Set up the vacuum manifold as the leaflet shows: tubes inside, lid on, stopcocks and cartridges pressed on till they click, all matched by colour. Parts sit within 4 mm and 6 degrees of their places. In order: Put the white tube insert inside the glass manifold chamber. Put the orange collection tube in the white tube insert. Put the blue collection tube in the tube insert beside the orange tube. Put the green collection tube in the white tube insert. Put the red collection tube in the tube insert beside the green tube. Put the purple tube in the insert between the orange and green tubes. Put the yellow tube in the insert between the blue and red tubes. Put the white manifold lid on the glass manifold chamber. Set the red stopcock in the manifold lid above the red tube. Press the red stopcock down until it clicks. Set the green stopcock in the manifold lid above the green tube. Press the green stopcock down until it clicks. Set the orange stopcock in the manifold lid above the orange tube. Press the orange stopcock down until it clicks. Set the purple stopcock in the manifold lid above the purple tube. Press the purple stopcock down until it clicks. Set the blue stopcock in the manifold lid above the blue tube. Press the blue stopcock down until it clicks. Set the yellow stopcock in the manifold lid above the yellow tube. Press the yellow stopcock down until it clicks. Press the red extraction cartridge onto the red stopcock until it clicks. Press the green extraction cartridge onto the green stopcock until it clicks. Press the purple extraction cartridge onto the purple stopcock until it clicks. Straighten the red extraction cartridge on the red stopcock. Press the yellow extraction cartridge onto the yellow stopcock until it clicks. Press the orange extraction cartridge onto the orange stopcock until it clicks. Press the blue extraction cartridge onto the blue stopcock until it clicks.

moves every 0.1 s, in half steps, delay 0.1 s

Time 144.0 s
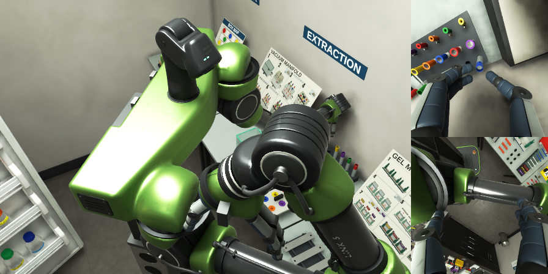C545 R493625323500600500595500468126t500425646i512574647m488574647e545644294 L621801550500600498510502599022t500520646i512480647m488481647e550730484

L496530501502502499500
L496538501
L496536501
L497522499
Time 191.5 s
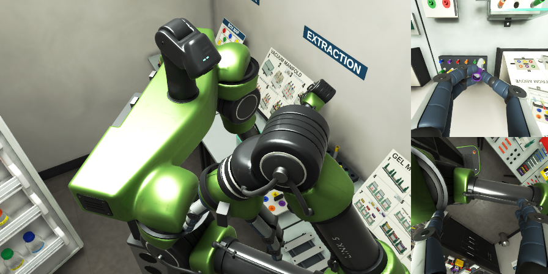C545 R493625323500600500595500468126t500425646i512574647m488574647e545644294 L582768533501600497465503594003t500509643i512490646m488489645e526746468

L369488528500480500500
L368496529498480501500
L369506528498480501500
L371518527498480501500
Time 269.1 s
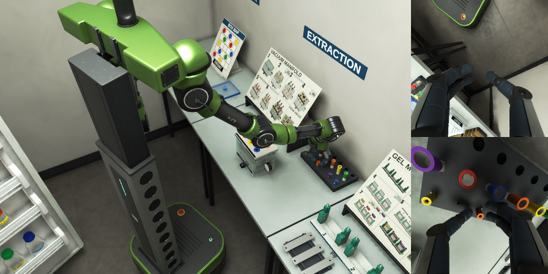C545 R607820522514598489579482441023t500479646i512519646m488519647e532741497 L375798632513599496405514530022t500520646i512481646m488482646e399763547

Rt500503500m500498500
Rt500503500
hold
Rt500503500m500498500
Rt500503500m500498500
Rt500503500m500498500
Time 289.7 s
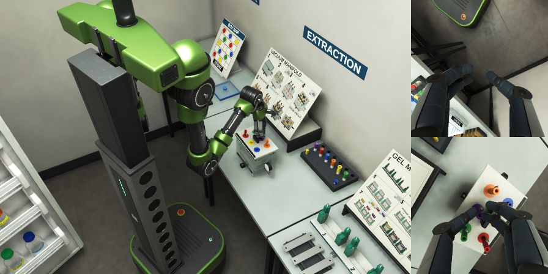C545 R542788542512596475456482412011t500487646i512519646m488510647e473765483 L375798632513599496405514530022t500520646i512481646m488482646e399763547

Rt500498500i500502500m500502500
R499496498t500497500i500503500m500503500
R499480496t500495500i500505500m500504500
R499464496503500501500t500493500i500505500m500508500
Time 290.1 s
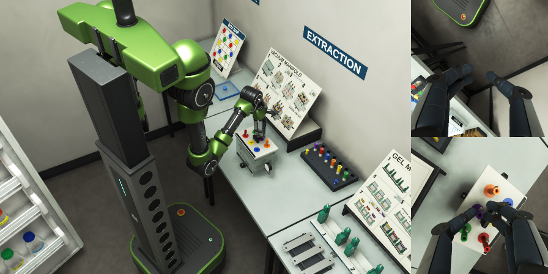C545 R542787542511596475456482412016t500484646i512522646m488513648e473765483 L375798632513599496405514530022t500520646i512481646m488482646e399764547

R495462491509502507500t500495500i500502500m500507499
R490470485516504513500i500498500m500505499
R488484479519504516500t500500499i500495500
R487492477522504517500i500495500
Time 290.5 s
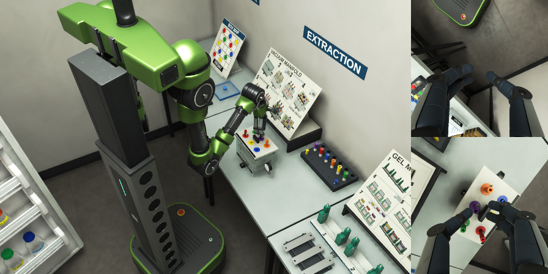C545 R541782540505598482456486411025t500479646i512522646m488519647e473765483 L375798632513599496405514530022t500520646i512481646m488482646e399763547

R488496481519502516500
R491498486515502511500
R495500491509502507500
hold
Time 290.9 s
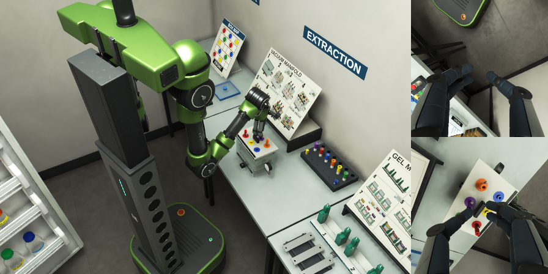C545 R539781538497600492455492411022t500480645i512519646m488519647e471765482 L375798632513599496405514530022t500520646i512481646m488482646e399763547

hold
hold
hold
R497498499
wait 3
R499508498
R500518500498500501500
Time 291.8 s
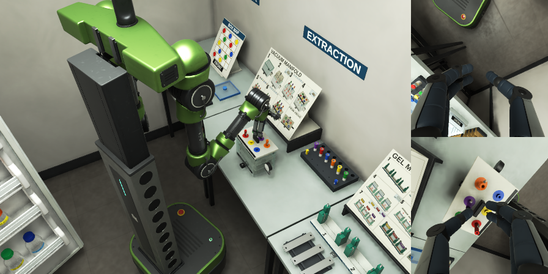C545 R539781538496600493455492411022t500480645i512519646m488519647e471765481 L375798632513599496405514530022t500520646i512481646m488482646e399763547

R498524501
R499522503
R501522502
R500526500
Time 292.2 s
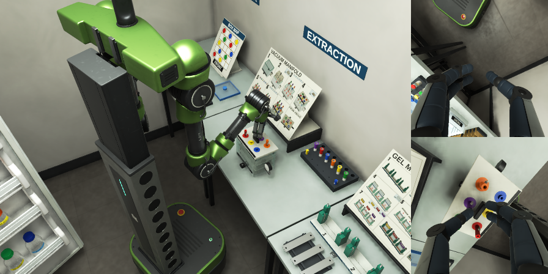C545 R539784539496600492455492411020t500482644i512519646m488519647e470765481 L375798632513599496405514530022t500520646i512481646m488482646e399763547

R500532500t500496502
R499534498t500494504
R499534496t500492505
Rt500489506
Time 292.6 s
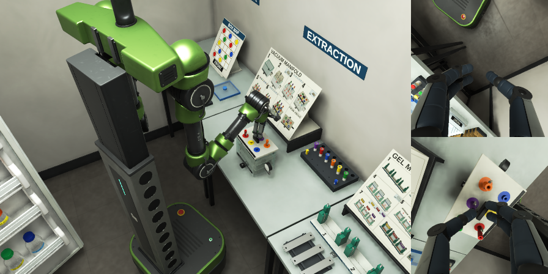C545 R539785540498600494455494411015t500488641i512519646m488519647e470765481 L374798632513599496405514530022t500520646i512481646m488482646e399763547

Rt500486507
Rt500484507
Rt500482508
R496530491t500481508
R496514489t500479508
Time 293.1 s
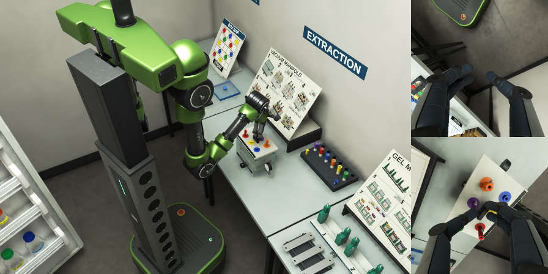C545 R539785540498600494455494411016t500487643i512519646m488519647e470765481 L374798632513599496405514530022t500520646i512481646m488482646e399763547

R494496485495498504500t500478507
R504478483495494504500t500479506
R519466482494488502500t500482504
R546474474494478500500t500492501
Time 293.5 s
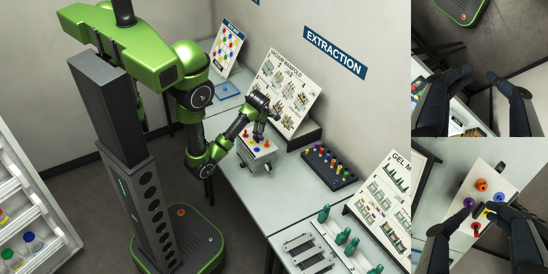C545 R540782537497600492458492410036t500467650i512519646m488519647e472765482 L375798632513599496405514530022t500520646i512481646m488482646e399764547

R565492463493468498500t500509497
R579510455495460498500t500514496
R584520451494458496500t500512496
R584524451494458496500t500507498
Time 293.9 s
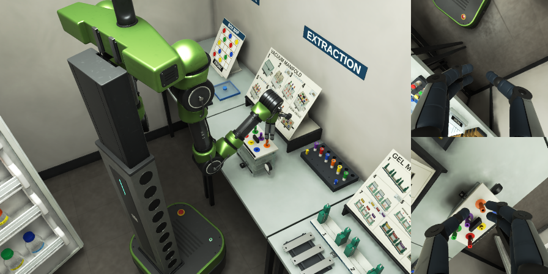C545 R553782530500599488479488403025t500477646i512519646m488519647e481764486 L375798632513599496405514530022t500520646i512481646m488482646e399764547

R584526451494458496500
R583528454496458495500
R582528452496458495500
R582528452495458493500
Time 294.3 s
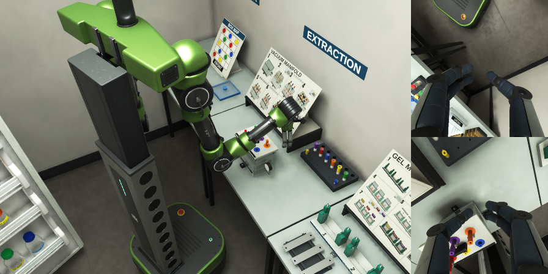C545 R569787521506599486505486401022t500480646i512519646m488519647e490763487 L375798632513599496405514530022t500520646i512481646m488482646e399763547

R582528452495458493500
R582530452495458493500
R580532452497458493500
R581532454497458493500
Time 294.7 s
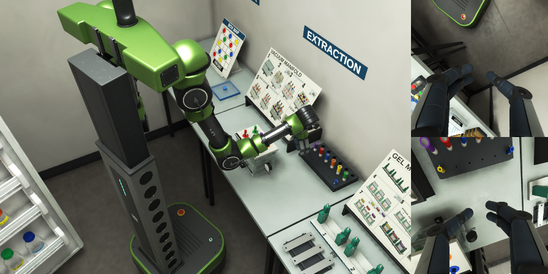C545 R584793513513598486530483406022t500480646i512519646m488519647e501760487 L375798632513599496405514530022t500520646i512481646m488482646e399763547

R581532454497458493500
R580532452497458493500
R580532452498458494500
R578534453500458494500
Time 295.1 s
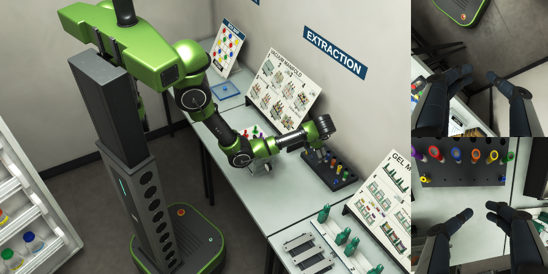C545 R600799504520597489552480417022t500480646i512519646m488519647e513755486 L375798632513599496405514530022t500520646i512481646m488482646e399763547

R578534453499458492500
R577536454499460492500
R572538458499462492500
R556536468500468494500
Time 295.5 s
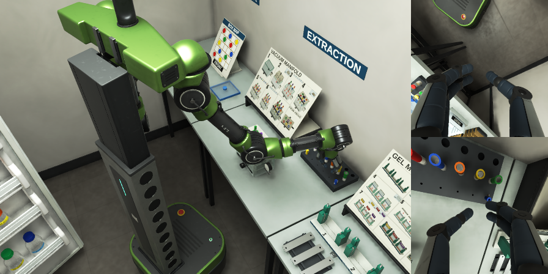C545 R614806496526596495571477433022t500480646i512519646m488519647e526747483 L375798632513599496405514530022t500520646i512481646m488482646e399763547

R538530477500474496500
R518518487
R507506495
R500500500499498498500
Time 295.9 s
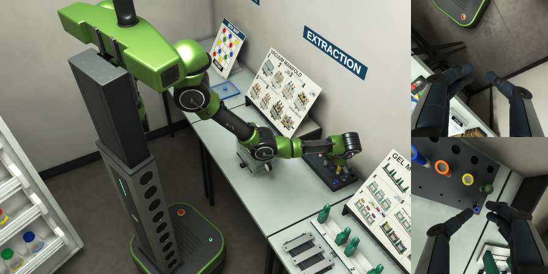C545 R620811493528596498577476441022t500480646i512519646m488519647e532743482 L375798632513599496405514530022t500520646i512481646m488482646e399763547

hold
hold
hold
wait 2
R496496500
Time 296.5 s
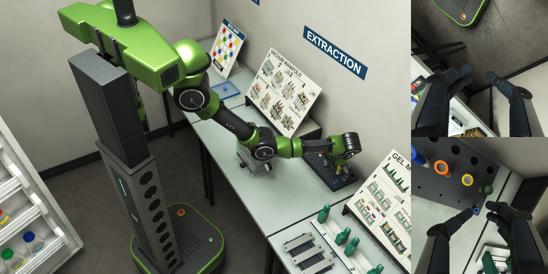C545 R620811493529596498578476442022t500480646i512519646m488519647e531743482 L375798632513599496405514530022t500520646i512481646m488482646e399763547

hold
R496496501
hold
R498498501
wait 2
R497518499
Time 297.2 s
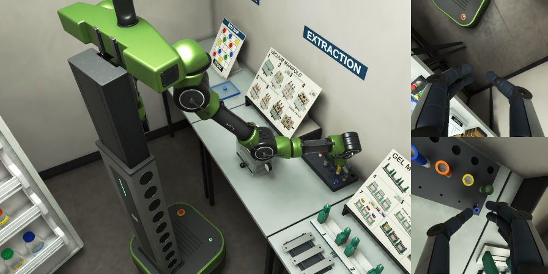C545 R620810493529596498578476442022t500480646i512519646m488519647e531743482 L375798632513599496405514530022t500520646i512481646m488482646e399763547

R497538497
R497552497
R497548499
R497530499
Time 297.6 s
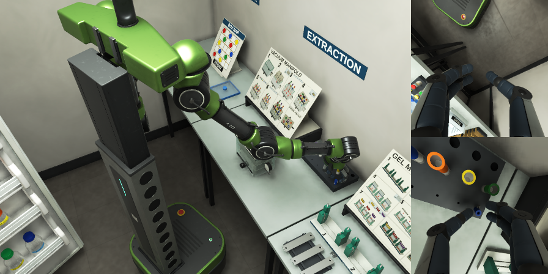C545 R620819493529596498578476442022t500480646i512519646m488519647e533742482 L375798632513599496405514530022t500520646i512481646m488482646e399763547

hold
hold
R496498501
hold
hold
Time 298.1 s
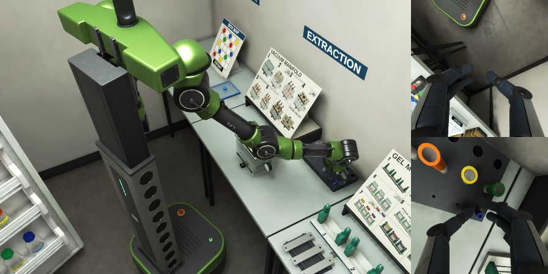C545 R619820493529596498578476442022t500480646i512519646m488519647e533741482 L375798632513599496405514530022t500520646i512481646m488482646e399763547

hold
Rt500503501m500498501
hold
Rt500503500
Rt500505499m500498500
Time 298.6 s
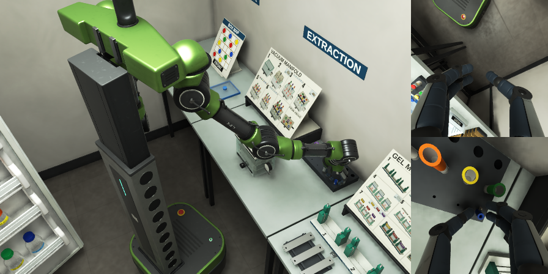C545 R619820493529596498578476442019t500483646i512519646m488518648e533741482 L375798632513599496405514530022t500520646i512481646m488482646e399763547

Rt500505499m500498500
Rm500498500
Rm500498500
Rm500497500
hold
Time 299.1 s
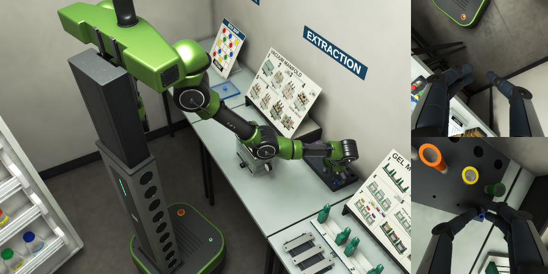C545 R619820493529596498578476442013t500487645i512519646m488516647e533741482 L375798632513599496405514530022t500520646i512481646m488482646e399763547

Rm500497500
Rm500497500
Rm500497499
Rm500496499
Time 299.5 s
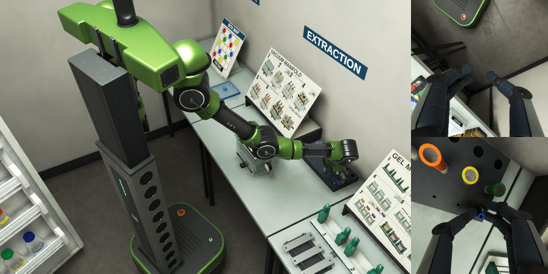C545 R619820493529596498578476442012t500487645i512519646m488513648e533741482 L375798632513599496405514530022t500520646i512481646m488482646e399763547

R497494499500502500500m500496499
R492474501500506500500t500501500
R483454506502510499500
R461442515502522499500t500502500m500497500
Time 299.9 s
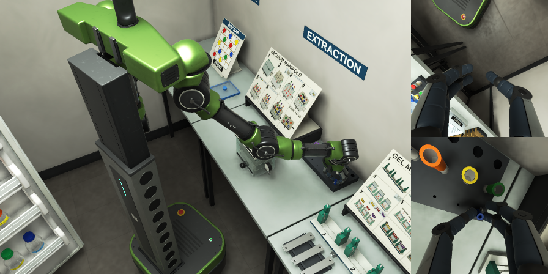C545 R619818493529596498576476440011t500487646i512519646m488511647e531743482 L375798632513599496405514530022t500520646i512481646m488482646e399763547

R436444524503532501500t500503500
R417448529501540502500m500496499
R410450532501544502500
R406454534500544500500
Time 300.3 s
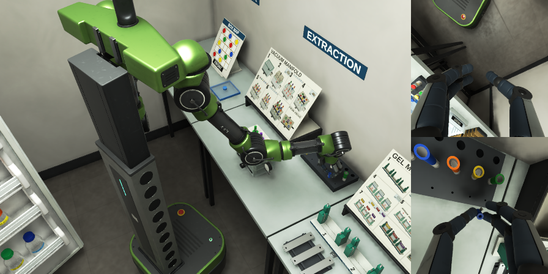C545 R608808497527596493563477426010t500488646i512519646m488511648e515754484 L375798632513599496405514530022t500520646i512481646m488482646e399763547

R406456535502544499500
R408458535503544501500
R408460535503544501500
R408460533503544501500
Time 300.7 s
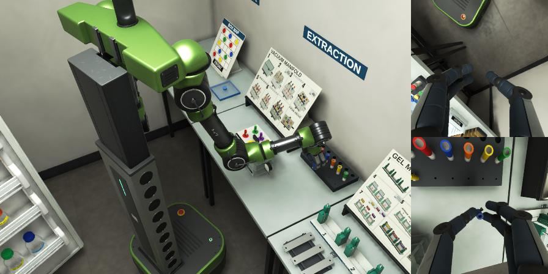C545 R592800504524596486540477411010t500488646i512519646m488511648e499760485 L375798632513599496405514530022t500520646i512481646m488482646e399763547

R408462533502544499500
R408462533502544499500
R408462535502544499500
R408462533503544501500
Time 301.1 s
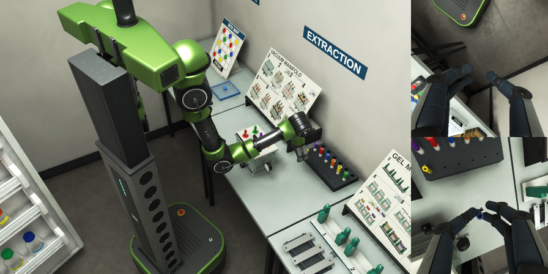C545 R575794510520596481514478404010t500488646i512519646m488511648e485764485 L375798632513599496405514530022t500520646i512481646m488482646e399763547

R408462533503544501500
R408464533501544502500
R408466533500544500500
R406468534502544499500
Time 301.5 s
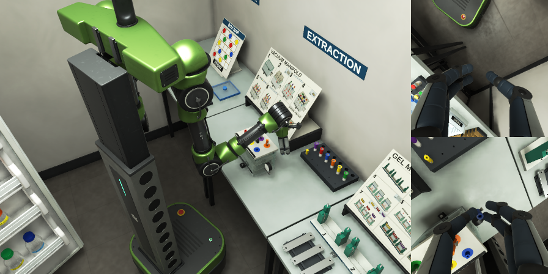C545 R558787516514596477488479403010t500488646i512519646m488511648e474765483 L375798632513599496405514530022t500520646i512481646m488482646e399763547

R406468534502544499500
R408472533502544499500
R413480531502542499500
R436502522502532499500
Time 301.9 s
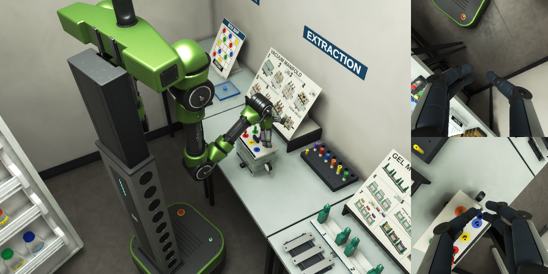C545 R541781522509596474461479410010t500488646i512519646m488511648e466765478 L375798632513599496405514530022t500520646i512481646m488482646e399763547

R460520513501520502500
R482522505
hold
hold
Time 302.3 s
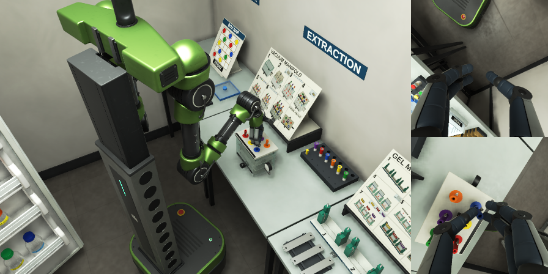C545 R534784525505596474451479415010t500488646i512519646m488511648e463764475 L375798632513599496405514530022t500520646i512481646m488482646e399763547

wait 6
R499500498
hold
hold
R500508496499500496500
R502516495498500494500
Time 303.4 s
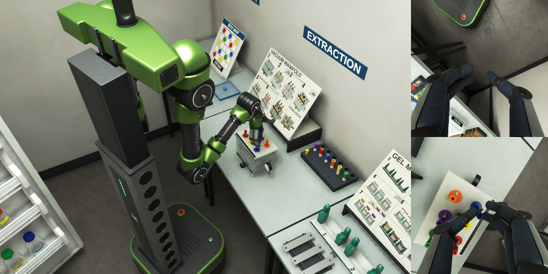C545 R535784525505596474451479415010t500488646i512519646m488511648e463764475 L375798632513599496405514530022t500520646i512481646m488482646e399763547

R502520495
R500518496
hold
hold
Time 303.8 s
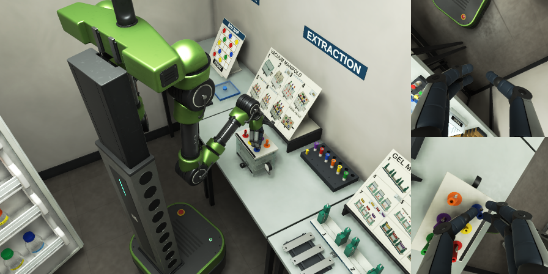C545 R535788524507596473451480415010t500488646i512519646m488511648e461764473 L375798632513599496405514530022t500520646i512481646m488482646e399763547

hold
hold
hold
hold
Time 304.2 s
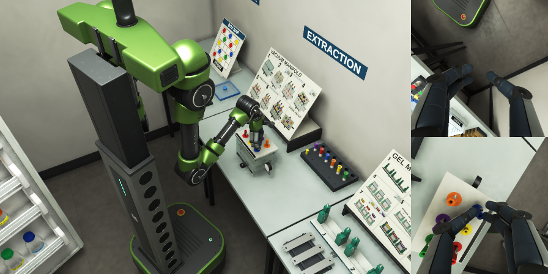C545 R535788524507596473451480415010t500488646i512519646m488511648e461764473 L375798632513599496405514530022t500520646i512481646m488482646e399763547

hold
R500500500502496499500
R500500500502492499500
R499500498500492500500
R497500499500492500500
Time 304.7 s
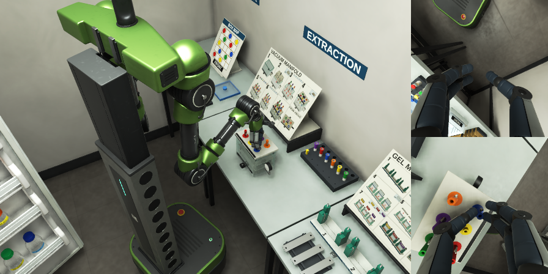C545 R535788524508596474453480414010t500488646i512519646m488511648e461764473 L375798632513599496405514530022t500520646i512481646m488482646e399763547

hold
hold
hold
Rt500500499m500499499
Rt500499500m500499500
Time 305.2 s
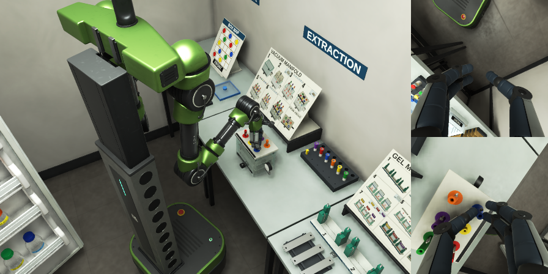C545 R535788524509596474455480413011t500487646i512519646m488511648e461764473 L375798632513599496405514530022t500520646i512481646m488482646e399763547

Rt500498500i500502500m500502500
R499496498t500497500i500503500m500503500
R499480498t500496500i500505500m500504500
R499464496503500501500t500493500i500506500m500509500
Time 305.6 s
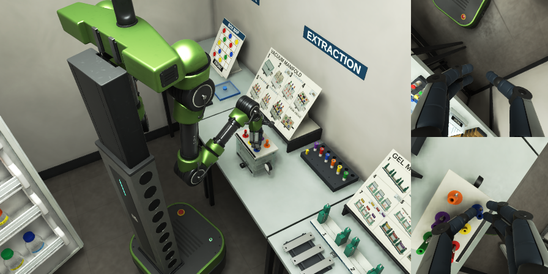C545 R535787524509596474455480413016t500484646i512522646m488513648e461764473 L375798632513599496405514530022t500520646i512481646m488482646e399763547

R495462491508500505500i500503500m500507499
R490472485517502511500t500497499i500499500m500504499
R486486480522504513500i500495500
R485494478523504515500i500494500
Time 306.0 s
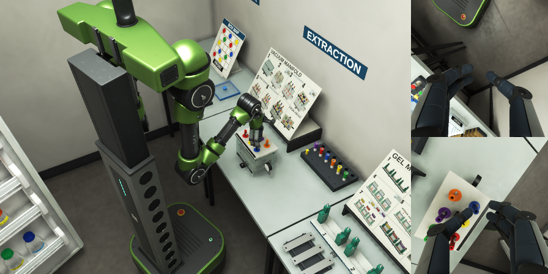C545 R534782523504598482455485412025t500479646i512523646m488519647e460764474 L375798632513599496405514530022t500520646i512481646m488482646e399763547

R487496482519502512500i500496500
R491498486514502510500
R493500492509502507500
hold
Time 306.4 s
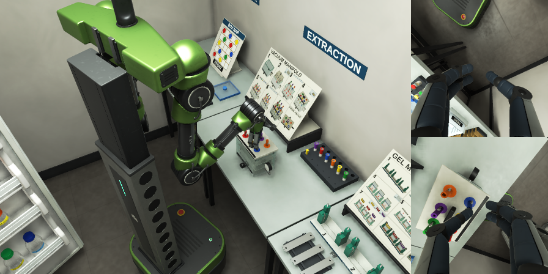C545 R532782520497600492455492411023t500479645i512519646m488519647e457764474 L375798632513599496405514530022t500520646i512481646m488482646e399763547

hold
hold
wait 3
R500510500
R501522502
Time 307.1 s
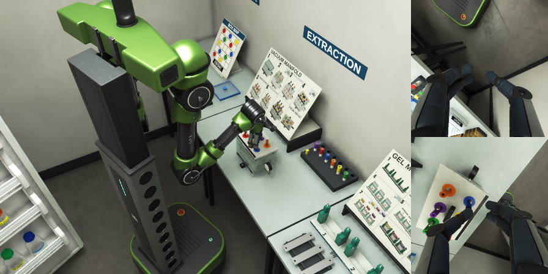C545 R532782520496600493455492411023t500479645i512519646m488519647e457764474 L375798632513599496405514530022t500520646i512481646m488482646e399763547

R501530502
R501530504
R501532502
R500538500t500497502
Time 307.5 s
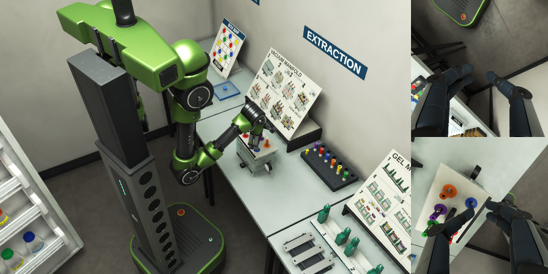C545 R532785522497600494455493411018t500484643i512519646m488519647e456763474 L375798632513599496405514530022t500520646i512481646m488482646e399763547

Rt500494504
R498534494t500491505
Rt500489506
Rt500486507
Rt500484508
R496530491t500483508
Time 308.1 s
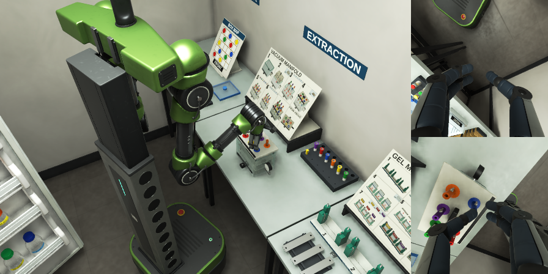C545 R533785523498600495455495411014t500488641i512519646m488519647e456763474 L374798632513599496405514530022t500520646i512481646m488482646e399763547

R495512487t500481508
R494492483493498505500t500480508
R497468486496494501500t500480507
R505450492499486496500
